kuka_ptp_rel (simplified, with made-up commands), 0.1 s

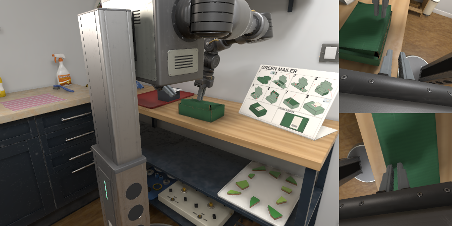R joints 87 -10 -105 85 -61 -1 -96, 431 135 114, -5 26 -97, 98 18 0, 10. L joints 75 78 -119 127 -12 11 -135, 342 258 127, 17 -80 -57, -98 -21 0, 15. Torso joints 852. Base. Camera -388 -677 429, 57 75 -33, 79 -61 -3

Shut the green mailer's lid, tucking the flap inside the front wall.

R: PTP_REL {A1 -0.09, A2 0.43, A3 0.14, A4 1.00, A5 0.47, A6 -1.00, A7 0.26}
R: GRIP(9.8)
L: PTP_REL {A1 -0.01, A2 0.00, A3 -0.01, A4 0.06, A5 0.01, A6 -0.08, A7 -0.01}
